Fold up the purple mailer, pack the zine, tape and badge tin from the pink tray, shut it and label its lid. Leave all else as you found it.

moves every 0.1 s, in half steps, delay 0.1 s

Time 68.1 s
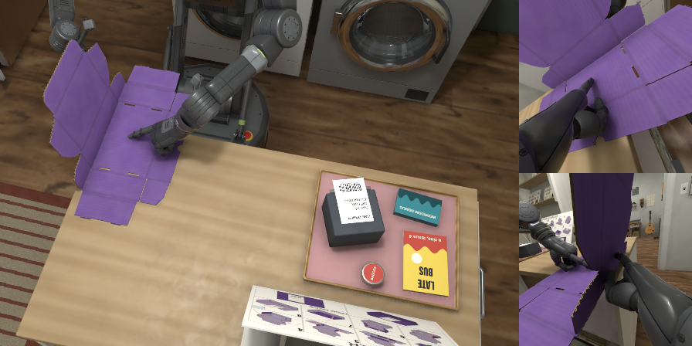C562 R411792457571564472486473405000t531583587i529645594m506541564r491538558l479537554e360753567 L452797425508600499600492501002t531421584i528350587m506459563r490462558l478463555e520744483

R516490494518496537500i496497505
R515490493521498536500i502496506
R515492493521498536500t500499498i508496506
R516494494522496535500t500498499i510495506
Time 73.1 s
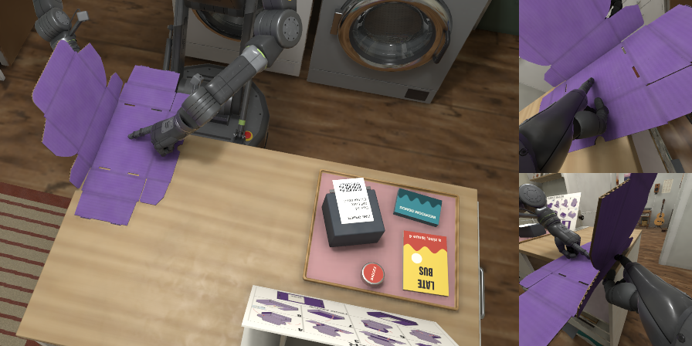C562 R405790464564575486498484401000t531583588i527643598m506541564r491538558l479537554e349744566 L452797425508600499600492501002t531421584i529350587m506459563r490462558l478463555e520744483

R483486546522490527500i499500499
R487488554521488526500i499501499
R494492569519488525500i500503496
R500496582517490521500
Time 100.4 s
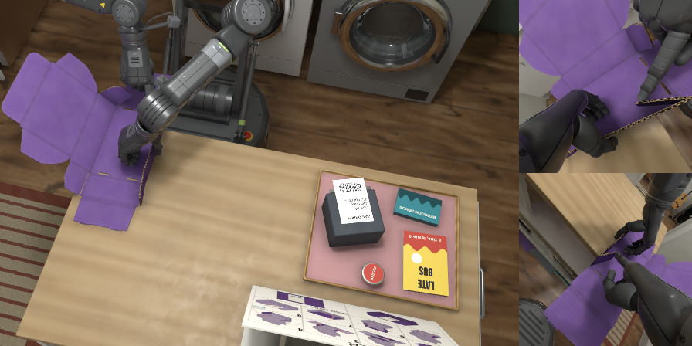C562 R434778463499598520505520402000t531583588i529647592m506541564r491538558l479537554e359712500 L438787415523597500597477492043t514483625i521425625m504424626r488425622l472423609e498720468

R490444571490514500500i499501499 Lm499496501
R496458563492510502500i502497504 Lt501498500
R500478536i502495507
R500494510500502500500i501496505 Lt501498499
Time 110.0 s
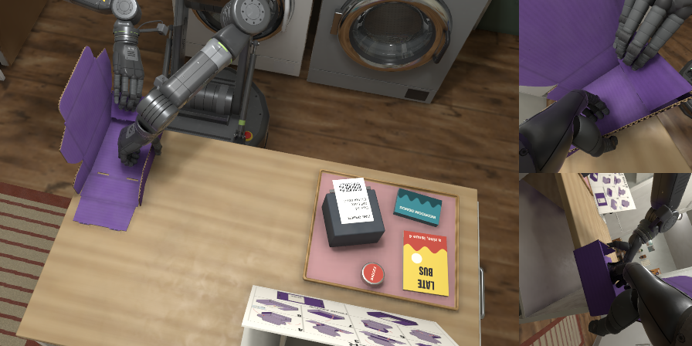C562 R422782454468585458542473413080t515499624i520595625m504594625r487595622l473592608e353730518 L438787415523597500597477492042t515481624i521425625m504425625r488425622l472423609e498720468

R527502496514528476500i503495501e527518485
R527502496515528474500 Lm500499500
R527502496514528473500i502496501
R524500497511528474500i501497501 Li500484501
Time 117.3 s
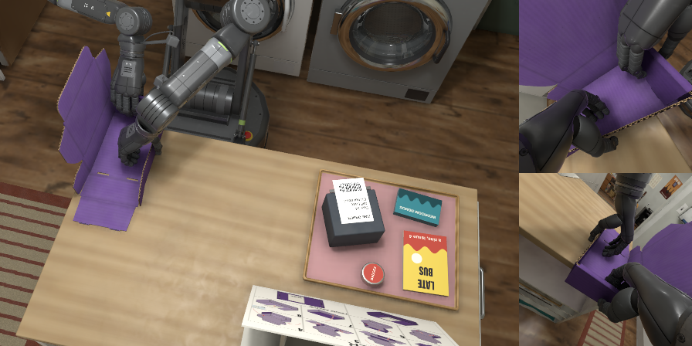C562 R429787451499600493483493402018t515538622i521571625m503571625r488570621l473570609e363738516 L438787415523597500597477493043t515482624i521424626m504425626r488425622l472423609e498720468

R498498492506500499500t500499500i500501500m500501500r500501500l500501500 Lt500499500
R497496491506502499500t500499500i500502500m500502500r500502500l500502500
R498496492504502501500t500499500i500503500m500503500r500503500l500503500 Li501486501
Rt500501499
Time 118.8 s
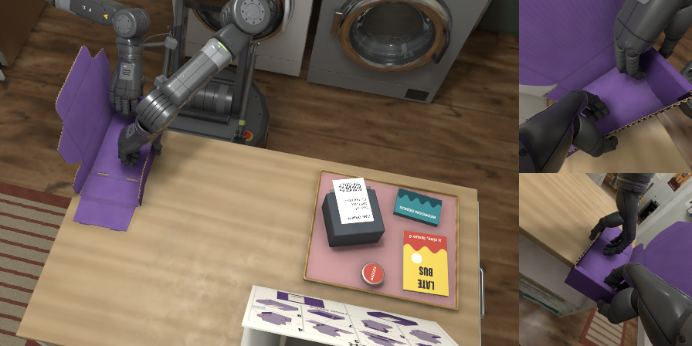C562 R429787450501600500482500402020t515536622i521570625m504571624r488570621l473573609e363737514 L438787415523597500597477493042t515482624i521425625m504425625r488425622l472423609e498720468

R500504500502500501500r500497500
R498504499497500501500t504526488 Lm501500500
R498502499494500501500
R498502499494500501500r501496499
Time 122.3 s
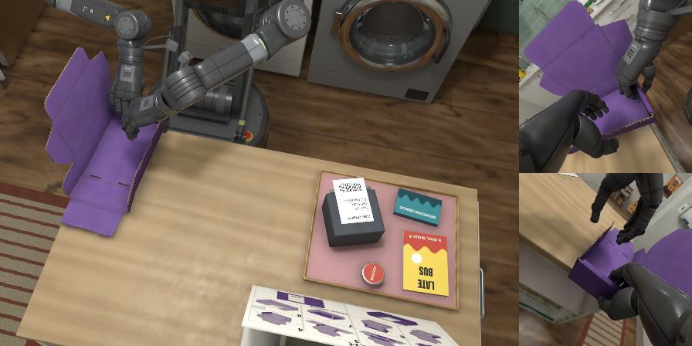C562 R429787447499600493482493402009t516542622i521566625m504565624r488564620l473566609e364737514 L443768422497600501599503490050t515486624i521420625m504421625r488420622l472418609e522724468

R499502466 L527502531505504539500
R499502466m500497499 L526512530504504537500
R501502467e512492482 L524530526503504534500
R501502470e512492482 L516534519503502524500
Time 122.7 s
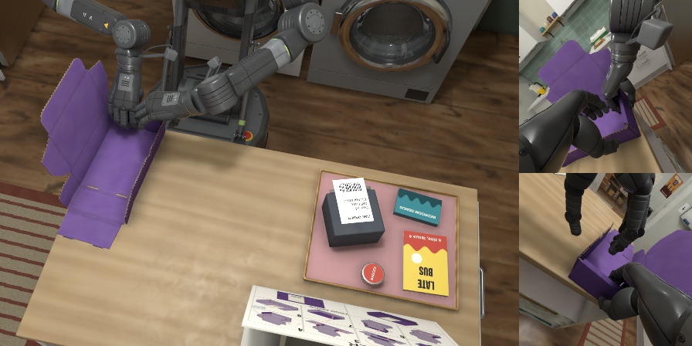C562 R429787439499600493482493402009t516542622i521565625m504565624r488564621l473566609e366736511 L447769428471596504595530487050t515486624i521421626m504421625r488420622l472418609e534733476

R498502474e510494485 L510520510
R500502483e507496493 L502504504501500503500
L499498502
R500502500
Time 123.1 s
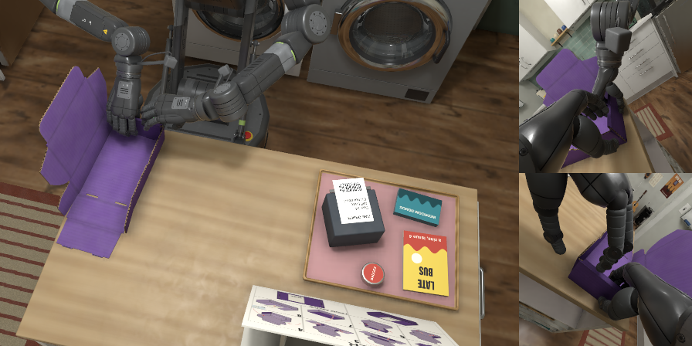C562 R429787434499600494482494402009t516542622i521565625m504565624r488564621l473566609e368735508 L449773429463593505592537487050t515486624i521421626m504421625r488420622l472418609e536738480

hold
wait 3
L499498504
hold
hold
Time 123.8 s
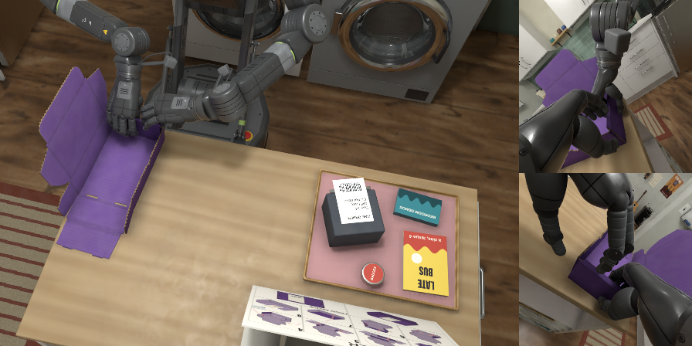C562 R429787434499600493482493402009t516542622i521565625m504565624r488564621l473566609e369735508 L449773430463593506592537487050t515486624i521421626m504421625r488420622l472418609e536738480

Rt499510496m501497499l499499500 L499498502
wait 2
Rt499507498i500494498 L502508479500512500500
Rt499505499i500495499m500498500 L503516461500520500500
R501502503500500500500t499504499i500496499m500499500r500500501 L501516467500518500500
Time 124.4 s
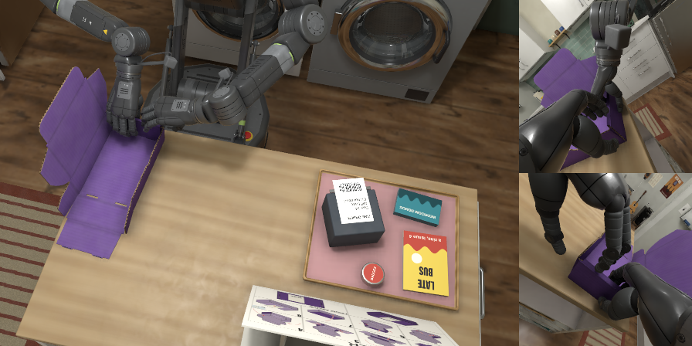C562 R429787434499600493482493402009t516541622i521566625m504565624r488564621l472565609e369735508 L449774427464593507591537482050t515486624i521421626m504421625r488420622l472418609e534737479

Rt499503499i500497499 L500512490
L501510503
Ri500497500r500499500 L502510504
Ri500497500 L501514503
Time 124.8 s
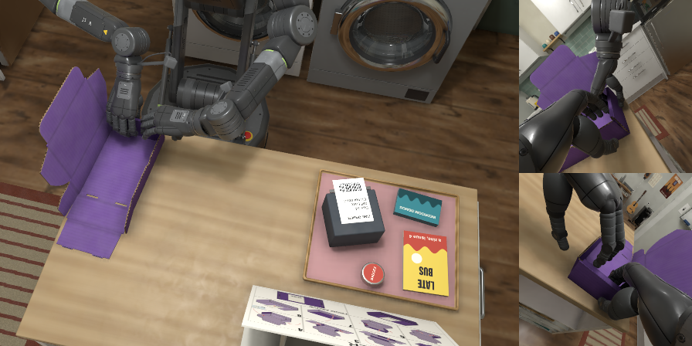C562 R429787434499600493482493402010t515540623i521566624m504565624r488564622l472565609e369735508 L449777424464593509590537477050t515486624i521420626m504421625r488420622l472418609e528735475

Rt500503499 L499512502
L501514503
Ri500498499l500499500 L499512504
L499510504
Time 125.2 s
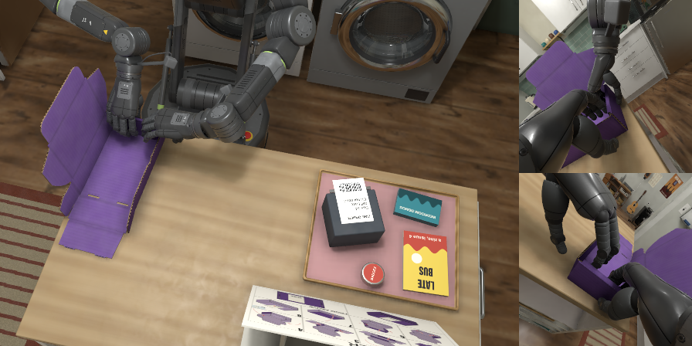C562 R429787434499600493482493402010t515540623i521565625m504565624r488563622l472565609e369735508 L449780424464593510590537477050t515486624i521420626m504421625r488420622l472418609e527735476

Ri500499500 L501508503i501501499
L501506503
hold
hold
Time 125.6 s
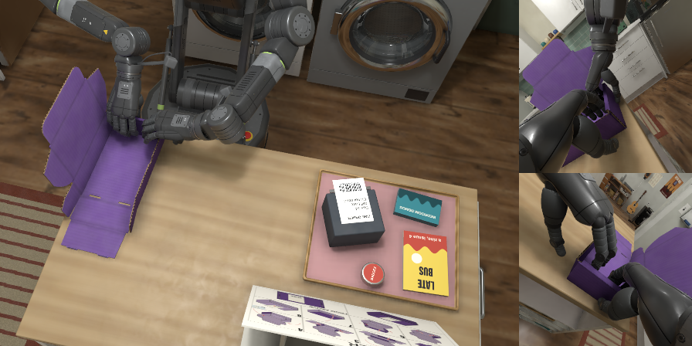C562 R429787434499600493482493402011t515539623i521565625m504565624r488563622l472564609e369735508 L449781424464593510590537477050t515486624i521420625m504421625r488420622l472418609e526736476

hold
Rt500502500i500499500 L501500503i501501501
Rt501500500i500500499m500499500 L499502502
Rt500500499i500501500m500501500r500501500 L499504502
R499500502t500501499i500501500m500501500 L499504502i500502500
Rt500501500
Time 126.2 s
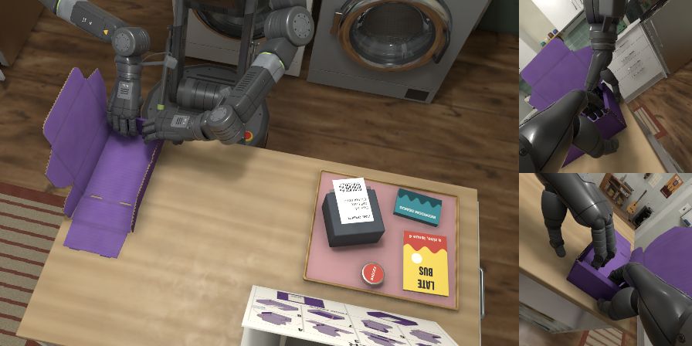C562 R429787434499600493482493402012t515538623i521565625m504565624r488564622l472564609e369735508 L449782424464593510590537477050t515486624i521421626m504421625r488420622l472418609e525736476

Ri500498500m500499500
Ri500497500m500498500r500499500
Rt500502500i500496500m500497500
Rt500502499m500497500 Li500499500
Ri500497500
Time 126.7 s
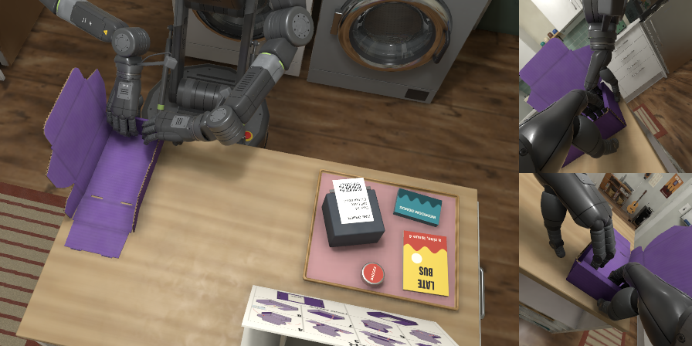C562 R429787434499600493482493402011t515538624i521564625m504563624r488564622l472564609e369735508 L449783424464593510590537477050t515486624i521421625m504421625r488420622l472418609e525736476

Rt500503499i500497500m500497500
Rm500497499
Rt500504499i500497499
R501498506i500497499
hold
Rt500505498i500497499
Rm500497499
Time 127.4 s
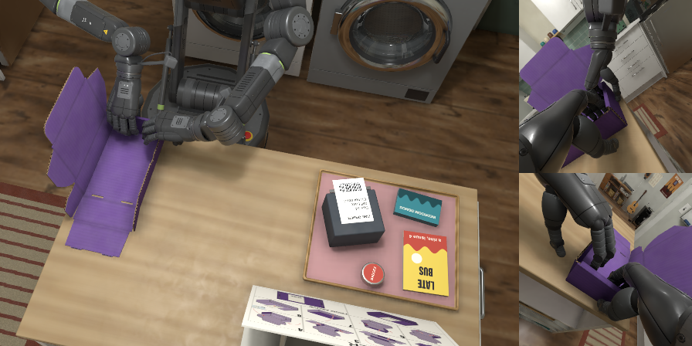C562 R429787435499600493482493402010t515537623i521563625m504562624r488564622l472564609e368735508 L449782424464593509590537477050t515486624i521421625m504421625r488420622l472418609e525736476

Rt500506498
Ri499497499
Rt500502499i500498499m500501500r500495500l500496500 L501488503
Rt501503499i500497499 L501472506
L502460501
Ri500498500r500499499 L499458494
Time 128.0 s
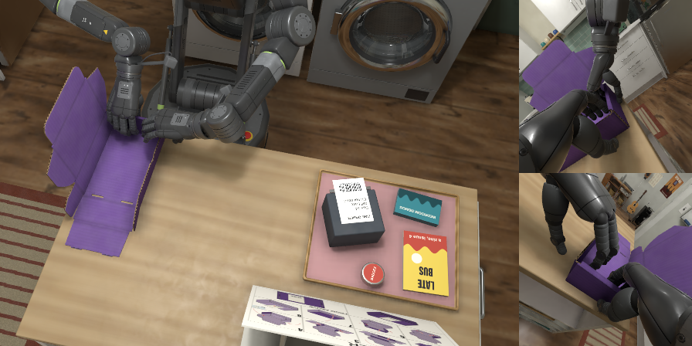C562 R429787435499600493482493402011t515536623i521562625m504563624r488561622l472561609e368735508 L449779424464593509590537477050t515486624i521421625m504421625r488420622l472418609e526736476

Rt500504499r500499499 L494472484
L491496474
Rr500499500 L491518474
L493532485
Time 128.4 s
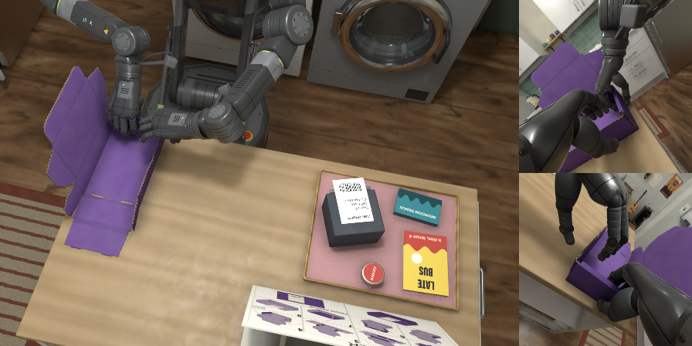C562 R429787435499600493482493402011t515536624i521562625m504563624r488561622l472560609e368735508 L448776420464593509590537477050t515486624i521421625m504421625r488420622l472418609e524733474

L501530496
L509516497
L517502497
L519496496
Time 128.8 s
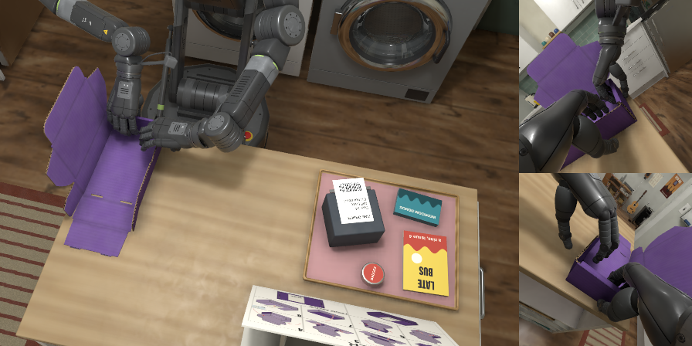C562 R429787435499600493482493402011t515537624i521562625m504563624r488561622l472560609e368735508 L449781418464593510590537477050t515486624i521421625m504421625r488420622l472418609e519732473

L518498498
L517498497
L506492502
L487482508
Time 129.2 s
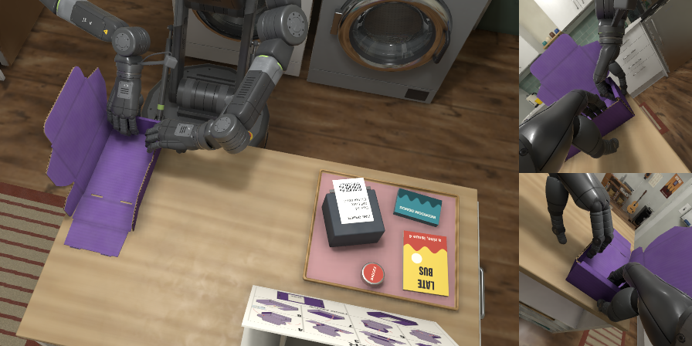C562 R429787435499600493482493402011t515537624i521562625m504563624r488561622l472560609e368735508 L452781417464593509590537477050t515486624i521421625m504421625r488420622l472418609e521732472

L477472516e512502501
L481466521e521502502
L492468526
L502480536
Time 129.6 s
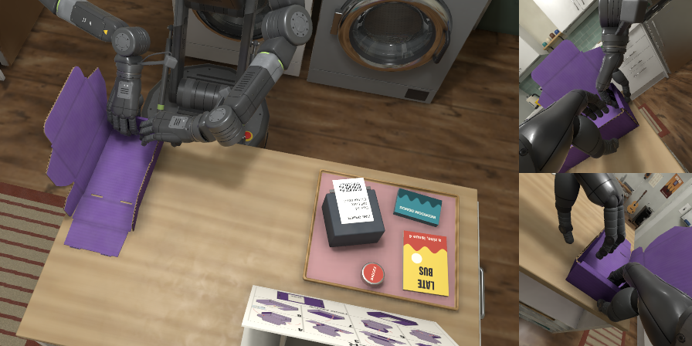C562 R429787435499600493482493402011t515537624i521562625m504563624r488561622l472560609e368735508 L449776420464593509590537477050t515486624i521421625m504421625r488420622l472418609e524732473

L507492532
L504496519
hold
hold
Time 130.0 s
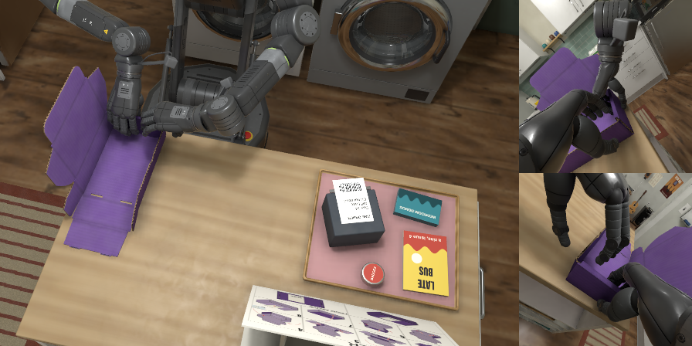C562 R429787435499600493482493402011t515537624i521562625m504563624r488561622l472560609e368735508 L449774425464593509590537477050t515486624i521421625m504421625r488420622l472418609e529735476

Rt499503499
Rt500505499i500497499m500499500r500498499 L501498503
Rt500506498 L503504509500494500500
Ri500496499 L504508515500490500500
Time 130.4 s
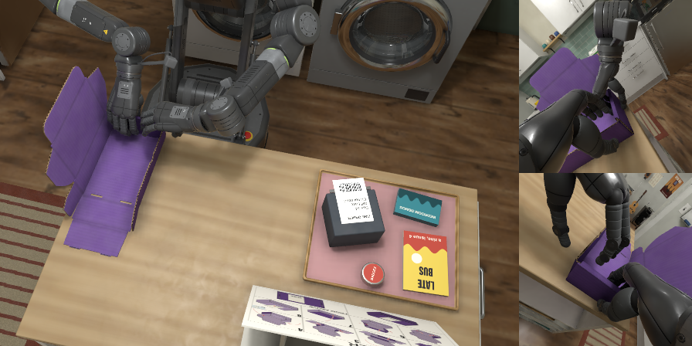C562 R429787435499600493482493402011t515537624i521562625m504563624r487561622l472560609e368735508 L449774425464593509590537477050t515486624i521421625m504421625r488420622l472418609e529735476

Rm500499500 L504510512500492500500
Rr500499500 L501510506499496502500
L501510503
L501510503
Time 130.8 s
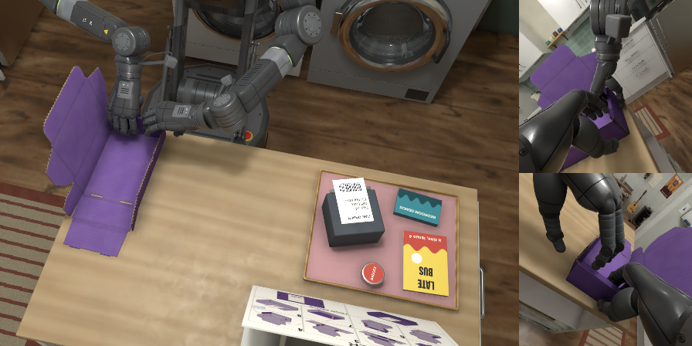C562 R429787435499600493482493402010t515537623i521562625m504562625r487561622l472560609e368735508 L450776427463593507591538482050t515486624i521420625m504421625r488420622l472418609e532737478

Rr500498499 L501514503
L498518503
L498522503i500502500
L497526505i500503500
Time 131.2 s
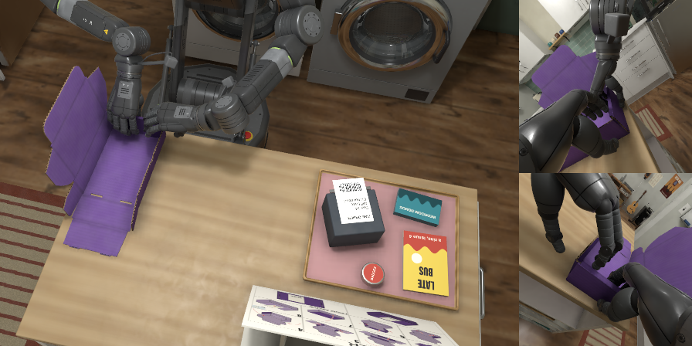C562 R429787435499600493482493402010t515537623i521562625m504562625r487561622l472560609e368735508 L450778427462592507591539482051t515486624i521419625m504421625r488420622l472418609e532738479

Rt500507498i499498499r501499500 L498512503
L501510503
L502506504
hold
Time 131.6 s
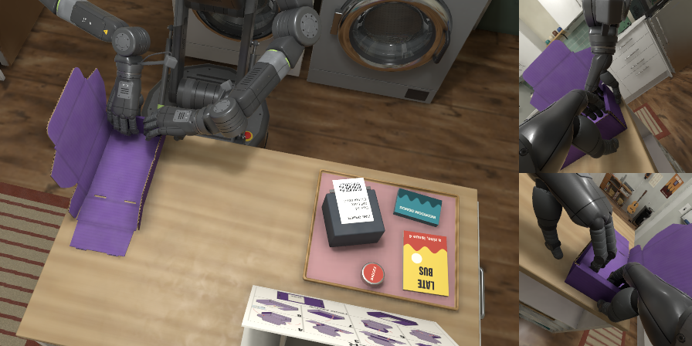C562 R429787435499600493482493402011t514536624i521561625m504562625r488561622l472561609e368735508 L450781427463593507591538482050t515486624i521421625m504421625r488420622l472418609e531739479

hold
hold
Rt500504499i500499500r500499500 L499500502
Rt500501500i500501500r500499500 L499502502i501501501
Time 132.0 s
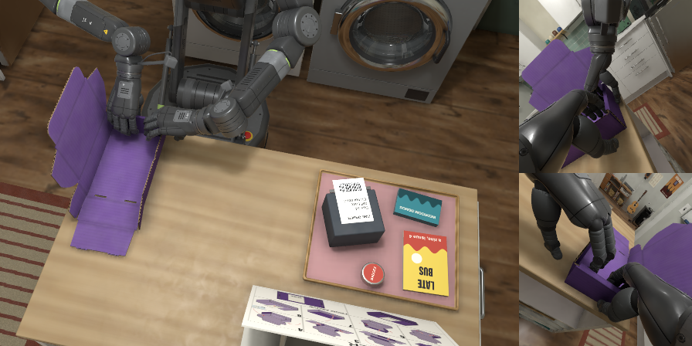C562 R429787435499600493482493402011t514536624i521561625m504562625r488561622l472561609e368735508 L450781427463593507591538482050t515486624i521421625m504421625r488420622l472418609e531739479

Rt500499500m500501500r500501500l500501500 L501504503
Ri500501500 L501504503
Rl500501500
Ri500499500m500499500
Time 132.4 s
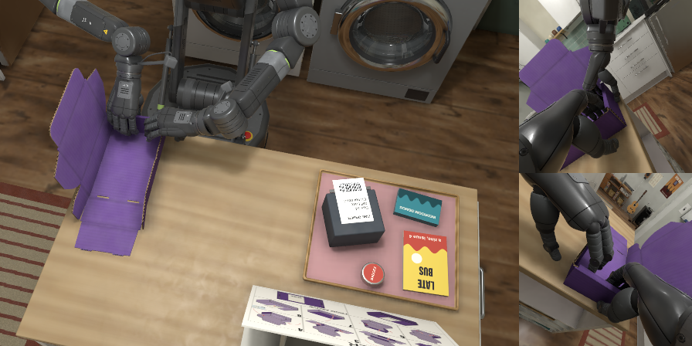C562 R429787435499600493482493402014t514534624i521562625m504563625r488562622l472562609e368735508 L450783427463593508591538482050t515486624i521421626m504421625r488420622l472418609e530739479

Li500501499
Li500500499
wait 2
Rt501499501i500497501m500497501r500494500l500495500 L499476502500490500500
L498458506500480500500i500499500
Rt501499500i500496500m500496500r500499499l501500500 L500456517
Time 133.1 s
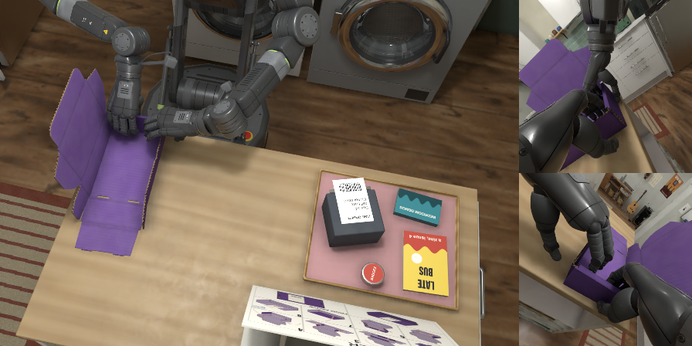C562 R429787435499600493482493402013t514533624i521561625m504561625r488561622l472561609e368735508 L449781427463593507591537484050t515486624i521422625m504421625r488420622l472418609e531739480

Ri500494500m500495500 L501470527500494500500
Ri500494500m500495500 L500482522e519496504
Rt500506499i500498499m500500499
Rt501516496i500496497m500499498r500499500
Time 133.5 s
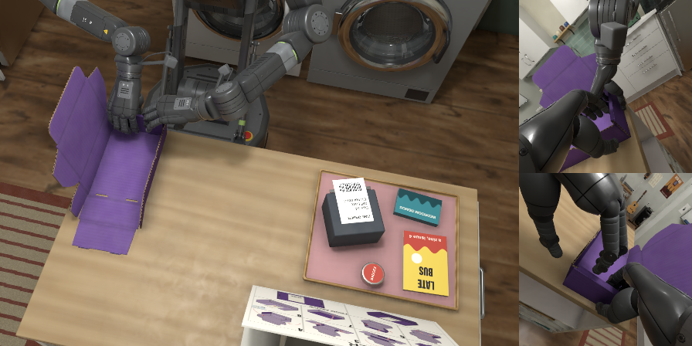C562 R429787435499600493482493402011t515530625i521556626m504557626r488560621l473561609e368735508 L450775430463593504592537490050t515486624i521421625m504421625r488420622l472418609e538739482

Rt502524492i500492496m500497498l499499500
Rt502523492i499489496m500495498r500498499
Rt502518494m500494498 L501500503
Rt501513496r500499500l500499500 L501504503500504500500
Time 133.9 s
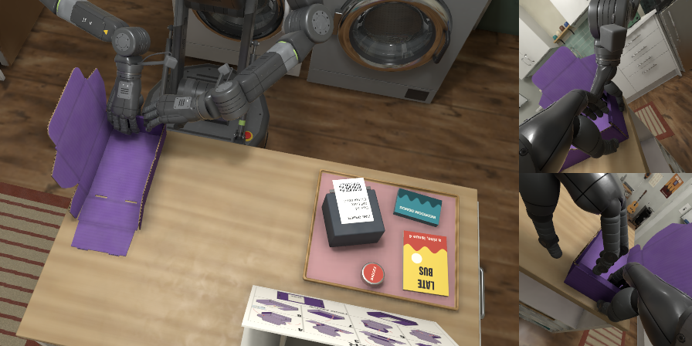C562 R429787435499600493482493402006t515537624i521557625m504558625r488559621l472560609e368735508 L449775430463593504592537490050t515486624i521421625m504421625r488420622l472418609e538739482

Rt501510496i500490496 L501508503
Rt501509497i500491497 L499510502500504500500
Ri500492497m500496498 L501510503
Rt501509497i500493497 L501514503
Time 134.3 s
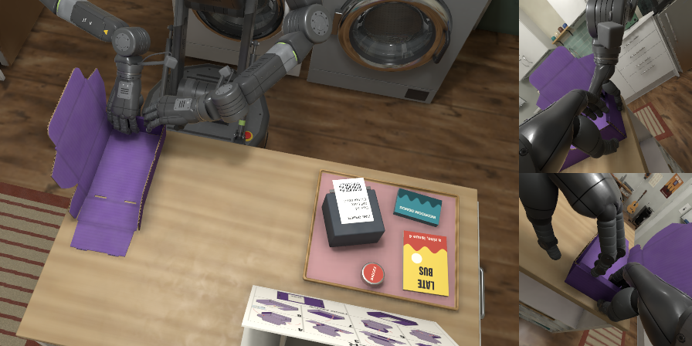C562 R429787435499600493482493402005t515537624i521556625m504557625r488559621l473559609e368735508 L450776431463593505592538488050t515486624i521420625m504421625r488420622l472418609e537739482

Rt501508497 L501518503
L498522503
Rt501508498 L498524503i499502501
L498528503i499503501
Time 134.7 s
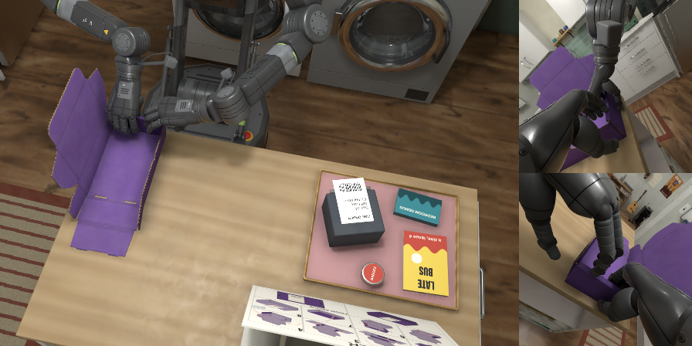C562 R429787435499600493482493402005t515537623i521557625m504557625r488559621l472559609e369735508 L450777430461592505591539488051t515486624i522419625m504421625r488420622l472418609e537740482

Rt501507498l500499500 L497530505
Rr500499500 L497530505i499504501
Li499505501
hold
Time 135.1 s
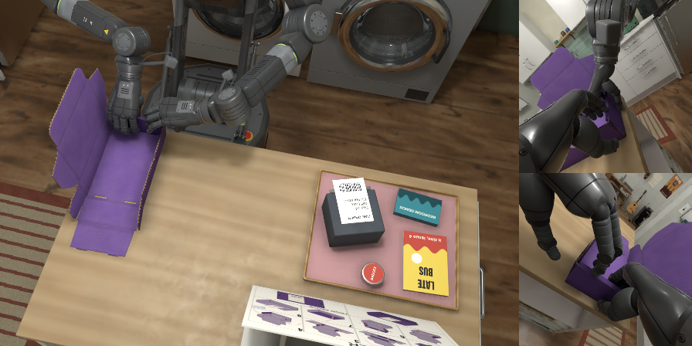C562 R429787435499600493482493402005t515537624i521557625m504558625r488559621l472559609e369735508 L450777430459591505590541488051t515486624i521418625m504421625r488420622l472418609e537740482

Li499506501
hold
Li499507501
Rt502509497i499491497m501494497r500498499 L497522505i499507500
Rt502515494i499487495m501493496r500497499l501498499 L504488505499496487500
Rt502516494 L517450507500494486500i500508500
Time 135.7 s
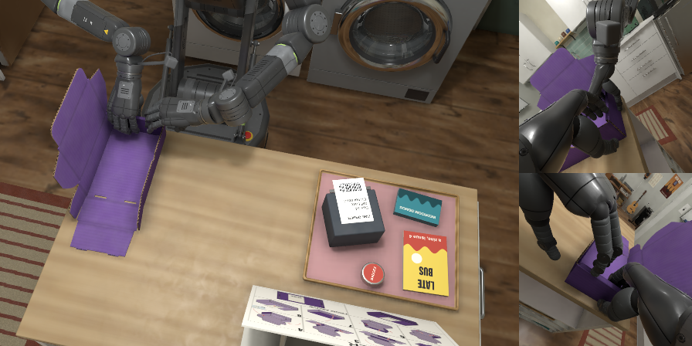C562 R429787435499600493482493402005t515537624i521557625m504558625r488559622l472559609e369735508 L450777430459591505590541488051t515486624i521419626m504421625r488420622l472418609e537740482

R501496513t502517494m500493497l500499500 L551432511499488484500
R504496527l499500500 L585440517500482483500i501498500
R506496541 L603458522500478483500i501495499
R508498544500502500500 L606468522500476483500e597462535
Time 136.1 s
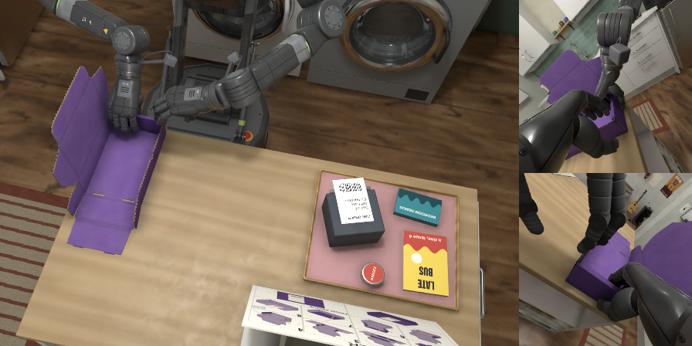C562 R429787437499600493482493402004t515537624i521556625m504556625r488557621l473558609e368736509 L460767432468595502595532495048t515486624i521426626m504421625r488420622l472418609e549736484

R506500548 L607476520501476481500e593456537
R506500545 L607482517501476481500i500499500e585454542
R504500547 L607484517501478481500e580450545
R506498545 L609486519501478481500
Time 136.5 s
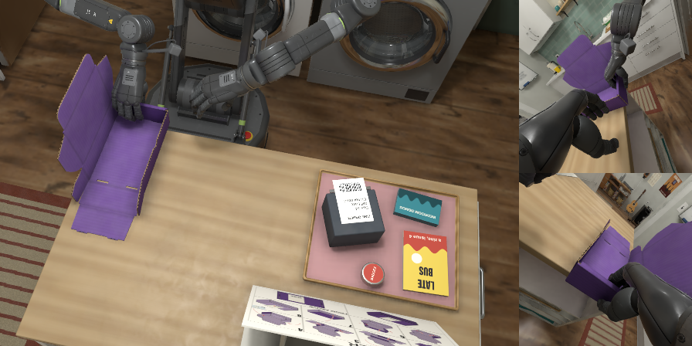C562 R431787446499600493481493402004t515537624i521556625m504556625r488557621l472558609e366738513 L482762436480598498597520512050t515486624i521421625m504421625r488420622l472418609e568728492

R505498539500502500500 L607488520501476481500
R503498534 L600488520501478481500
R503498521 L564492512501486488500
hold
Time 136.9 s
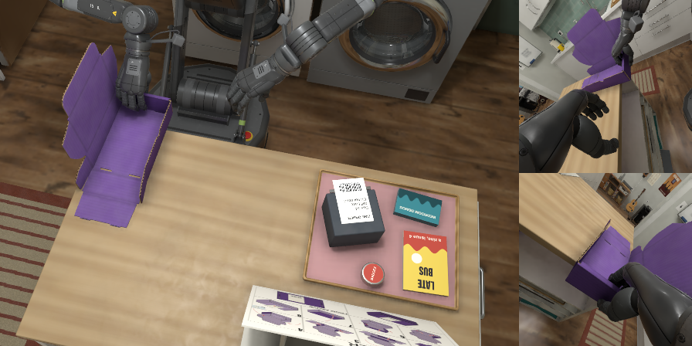C562 R432787454499600493480493402004t515537624i521556625m504556625r488557621l472558609e365740516 L505760439494600496596507528050t515486624i521421625m504421625r488420622l472418609e583716503

hold
L496498499
hold
hold
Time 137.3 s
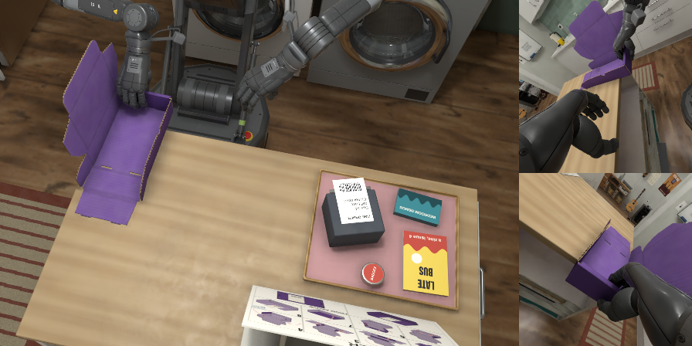C562 R432787455499600494480493402004t515537624i521556625m504556625r488557621l472558609e365740516 L508760440496600496595505530050t515486624i521421625m504421625r488420622l472418609e584714504

Rt501513496i499490497m500495498 L542494509500490493500
Rt500504499i500497499m500498499 L586490515500480486500
Rt500499500i500501500m500501500r500501500 L610488520501476481500
R499490502t500499500r500502500l500502500e497492493 L607490520501476481500
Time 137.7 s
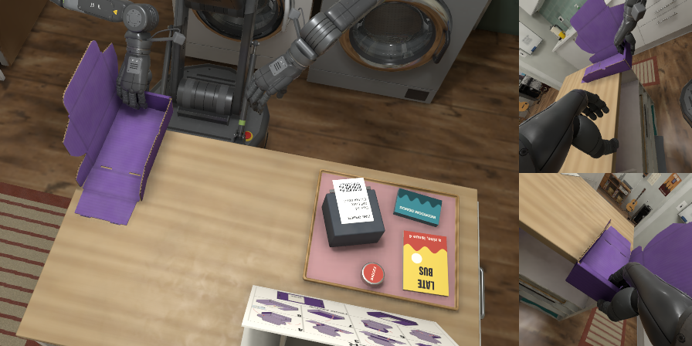C562 R432787454499600494480494402005t515536624i520556626m504556625r488557621l472558609e365740516 L516759441501600496593501536050t515486624i521421625m504421625r488420622l472418609e589708509

R499458502t500499500i500502500m500502500r500503500l500503500e493482485 L607490517501476481500
R502424501500498500500t500498500i500502500m500503500r500503500l500503500e494474477 L607490517501476481500
R518410505500490500500t500494500i500506500m500506500r500506500l500507500e503474471 L607490517501478481500
R539420510502480501500t500489500i500511500m500511500r500510500l499512500e515476464 L600492517501478481500
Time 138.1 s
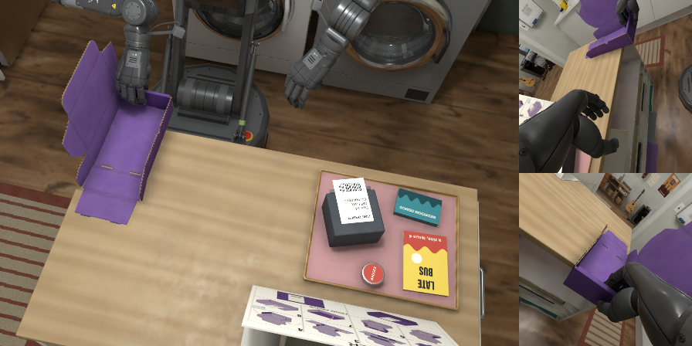C562 R433779455499600493481493402010t515534624i521559626m504559625r488560621l472561609e364737514 L539757445514599498585489551050t515486624i521421625m504421625r488420622l472418609e595689519

R560438515502472501500t500487500i500514500m500513500r500513501l500512501e527482460 L565494511499486487500
R571458517504468501500m500510500l500510500e533486462 L524496504499494494500
R577474519504466501500
R577480519504464501500r500502500
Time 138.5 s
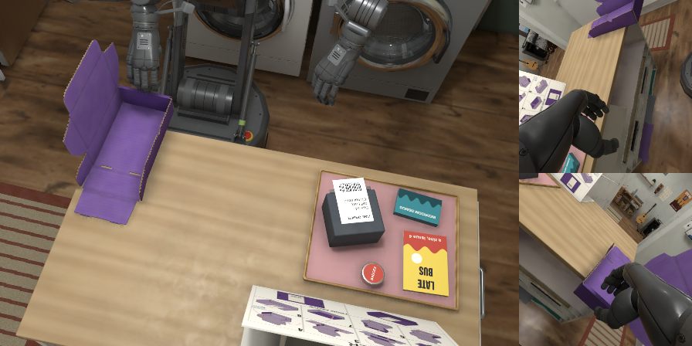C562 R443767457500600495498495400036t515521624i521573626m504573625r488573622l472574609e368733506 L554756447522597499578482560050t515486624i521421625m504421625r488420622l472418609e596677524

R576488520503464499500
R576488520503464499500
R574492519503466499500e544490472
R575492518503466499500
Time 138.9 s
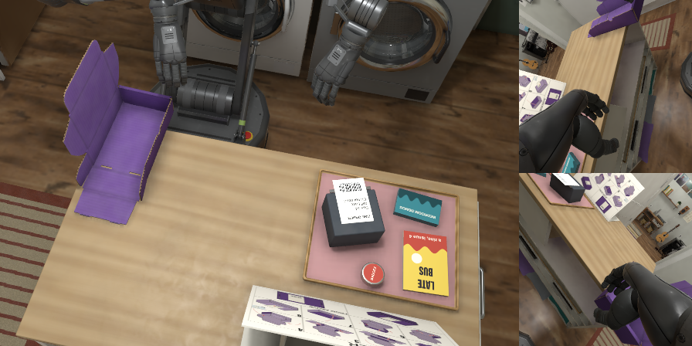C562 R459764461500600497523497403040t515520624i521574626m504574625r488575622l472577609e376732501 L554756447523597499578482560050t515486624i521421625m504421625r488420622l472418609e596677524

R575492518503466499500
R571492520503466499500
R544494513503478499500
R515496506
